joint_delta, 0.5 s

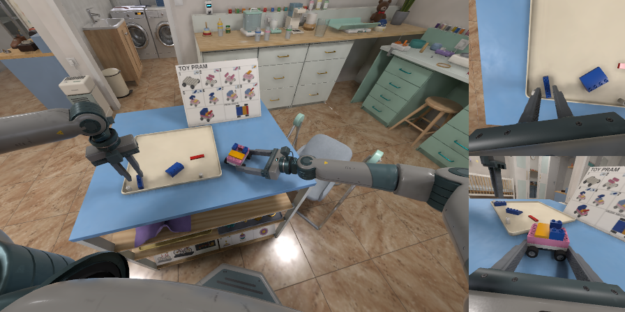R joints 70 35 -104 103 -29 0 -84, 594 68 821, 25 91 -34, 96 -26 0, 95. L joints 91 85 -100 129 -96 83 83, 403 458 861, 0 0 -100, 63 -78 0, 30. Torso joints 656. Base. Head 12 49. Camera 131 17 1378, 64 13 -75, 20 -98 0

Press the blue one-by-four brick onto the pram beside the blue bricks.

R502499497500501497501490 L500498500501499501503500 B500500500
